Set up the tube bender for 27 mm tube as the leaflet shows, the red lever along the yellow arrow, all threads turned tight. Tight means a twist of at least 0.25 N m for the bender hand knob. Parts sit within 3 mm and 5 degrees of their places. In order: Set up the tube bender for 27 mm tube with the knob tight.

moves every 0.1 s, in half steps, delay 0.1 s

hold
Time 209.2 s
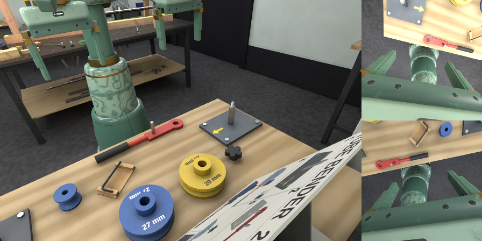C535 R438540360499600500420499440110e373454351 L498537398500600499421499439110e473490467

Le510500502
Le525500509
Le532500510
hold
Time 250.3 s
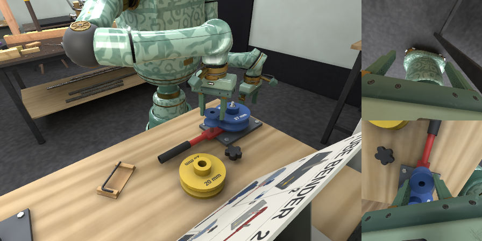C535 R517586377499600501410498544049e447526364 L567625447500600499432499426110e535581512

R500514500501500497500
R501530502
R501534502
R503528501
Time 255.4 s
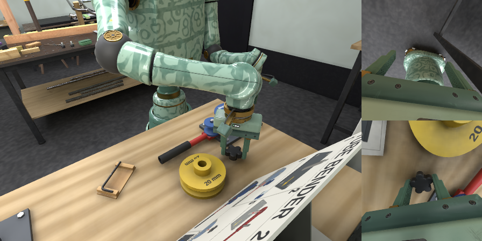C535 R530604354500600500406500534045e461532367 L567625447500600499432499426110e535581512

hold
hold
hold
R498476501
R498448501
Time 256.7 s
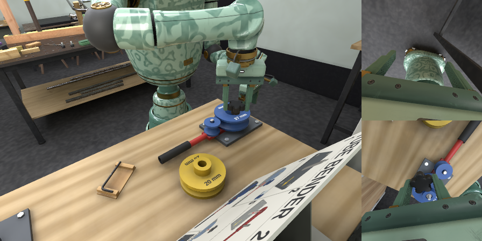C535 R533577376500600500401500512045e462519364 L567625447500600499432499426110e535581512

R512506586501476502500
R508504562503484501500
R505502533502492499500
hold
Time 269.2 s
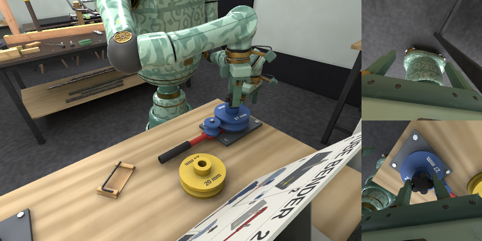C535 R535582390499600500500500400045e467534369 L567625447500600499432499426110e535581512

hold
R500500500500500500500
hold
hold
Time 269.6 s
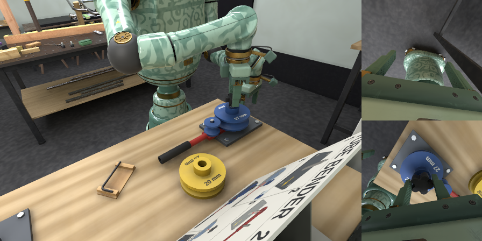C535 R535582390499600500499500400045e467534369 L567625447500600499432499426110e535581512

hold
R500500500500500500500
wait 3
R500498500500480500513
R500498500500458500500
R499498498500432500500
R500498500500408500500
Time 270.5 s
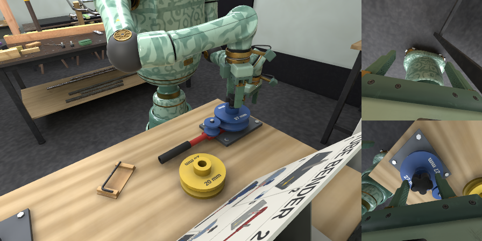C535 R535582390499600500521501402058e467532369 L567625447500600499432499426110e535581512

R498498501500398500500
R498498501500398500500
R500498500500396500500
R500500500500398500500
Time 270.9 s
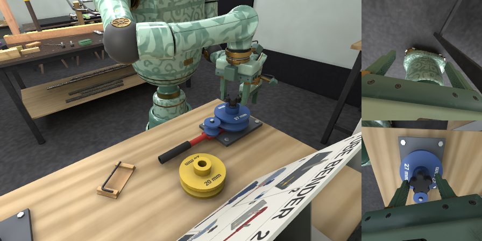C535 R535582390499600500584501446058e467526367 L567625447500600499432499426110e535581512

R500500500500400500500
R501498502500396500500
R499498503500396500500
R498498501500398500500
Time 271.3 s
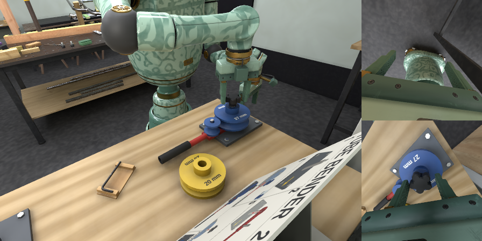C535 R536582390499600500598501521058e468520366 L567625447500600499432499426110e535581512

R500498500500396500500
R500498500500396500500
R500500500502396499500
R500500500502398499500
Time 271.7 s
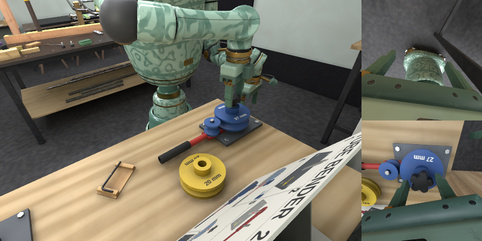C535 R535582390499600500553500585058e469515365 L567625447500600499432499426110e534581512

R500498500500398500500
R498498501500398500500
R499498503500398500500
R500498500500398500500
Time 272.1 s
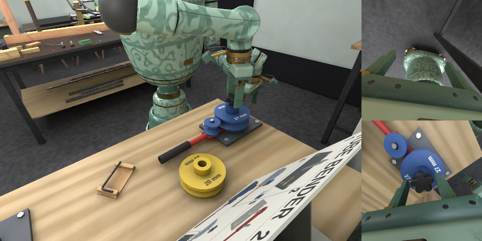C535 R535582390499600500468499595058e470509365 L567625447500600499432499426110e535581512

R500500500500398500500
R500500500500396500500
R500498500500396500500
R498498501503396501500
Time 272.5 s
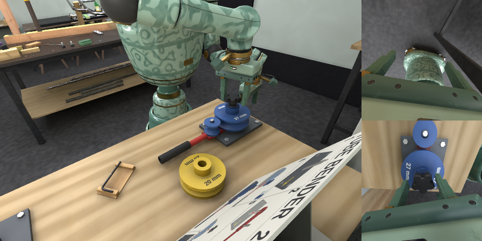C535 R536582390499600500415499552058e471505365 L567625447500600499432499426110e535581512

R498498501503398501500
R500500500500398500500
R500500500500398500500
R500498500500398500500
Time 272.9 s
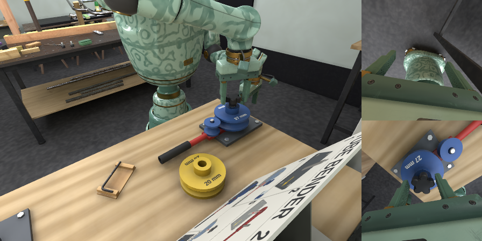C535 R535582390499600501403499476058e473501366 L567625447500600499432499426110e534581512

R500498500500398500500
R499500503502404499500
R500500500502442499500
R500498500500480500500
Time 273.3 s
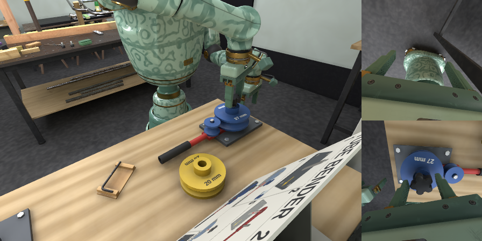C535 R536582390499600501445500417058e474498366 L567625447500600499432499426110e535581512

hold
hold
R498500501500518500460
R498500501500540500460
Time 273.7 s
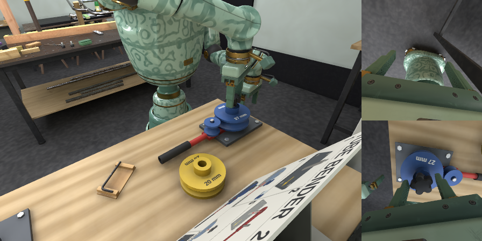C535 R536582390499600501442500419047e474498366 L567625447500600499432499426110e535581512

R498500501500568500460
R498500501500592500490
R498500501498602501490
R499500503500604500490
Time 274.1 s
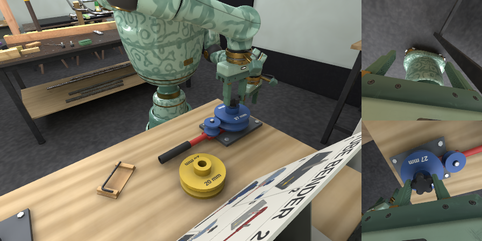C535 R536582389499600501409500459045e473500366 L567625447500600499432499426110e535581512

R501500502500604500500
R501500502501604502500
R502500504500604500500
R503500503500602500500
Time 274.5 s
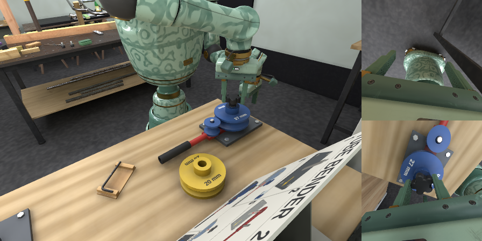C535 R535582389499600500407499538045e472503365 L567625447500600499432500426110e534581512

R503500503500602500500
R505500502500602500500
R505500502500602500500
R507500501500602500500
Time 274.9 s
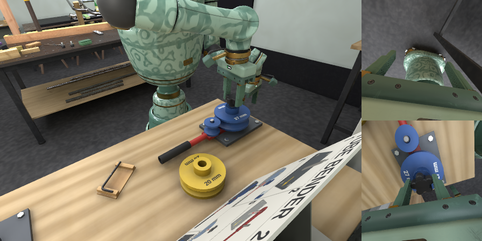C535 R535582390499600500461499592045e470508365 L567625447500600499432500426110e534581512

R507498501500604500500
R508498499499602498500
R508498499499602498500
R507498497499602498500
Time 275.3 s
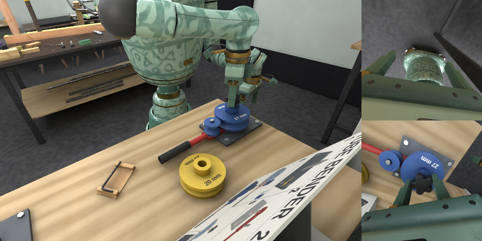C535 R534582390498600501539500592045e469512365 L567625447500600499432499426110e534581512

R507498497497602499500
R507498497497604499500
R507498495497602499500
R507498495497602499500
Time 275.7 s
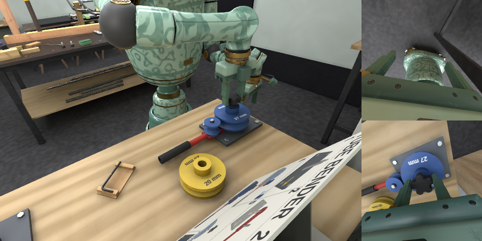C535 R535582391499600501593501538045e468517365 L567625447500600499432499426110e534581512

R506498493498602501500
R504498494498604501500
R504498494498602501500e499530507
R501498493498602501500
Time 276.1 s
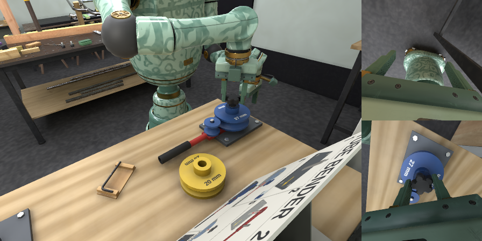C535 R535583391499600501588501452045e467525367 L567625447500600499432499426110e534581512

R501498493498604501500
R501498493498602501500
R500498496500602500500
R500498496500598500500
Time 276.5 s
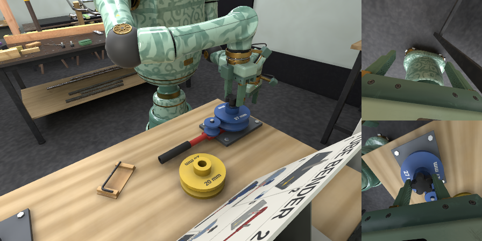C535 R535583390499600501528501404045e467531368 L567625447500600499432499426110e535581512

R498498496500560500500
R498498496500520500500
hold
hold
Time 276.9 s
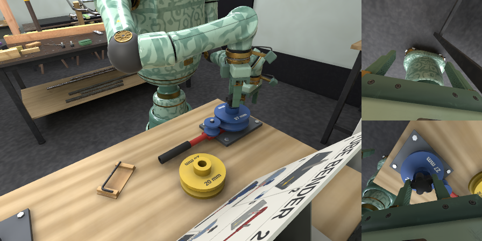C535 R536583390499600501501501400045e467533369 L567625447500600499432499426110e534581512

R498500501
hold
hold
hold
R498498501500500500500
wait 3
R497498499500480500513
R498498496500458500500
R499498498500430500500
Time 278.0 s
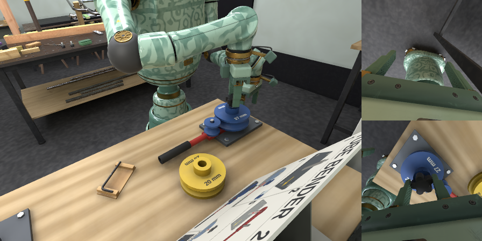C535 R535583390499600501507501400056e467533369 L567625447500600499432499426110e535581512

R500498500500406500500
R500498500500394500500
R498500501500392500500
R498500501500392500500
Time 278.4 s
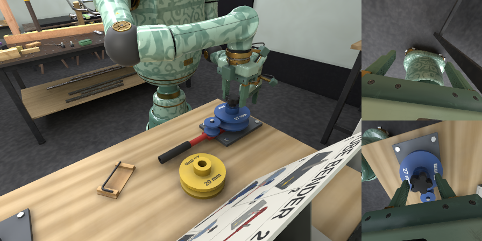C535 R535583390499600500574501432058e467526367 L567625447500600499432499426110e534581512

R500498500500392500500
R500498500500392500500
R500498500500394500500
R501498502502394499500
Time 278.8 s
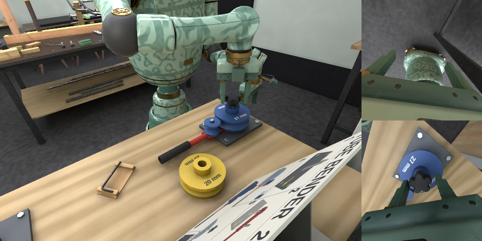C535 R535583390499600500600501499058e468521366 L567625447500600499432499426110e534581512

R501498502502392499500
R500500500500392500500
R500500500500392500500
R500498500500394500500
